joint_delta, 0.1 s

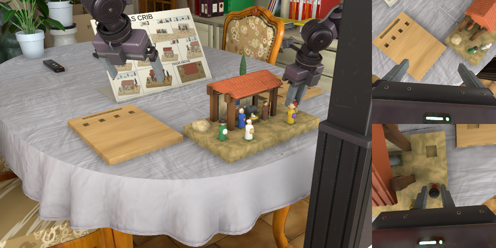R joints -11 46 -73 108 24 -56 59, 184 -140 838, 26 0 -97, -1 -100 0, 28. L joints 57 100 -114 121 -14 4 40, 278 317 991, 30 -44 -85, -83 -56 0, 110. Torso joints 946. Base. Camera -487 718 1252, 74 -52 -42, -58 -81 -2

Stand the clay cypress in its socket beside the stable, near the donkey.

R510544494584508452498500 L501501501501498500500500 T499 B500500500
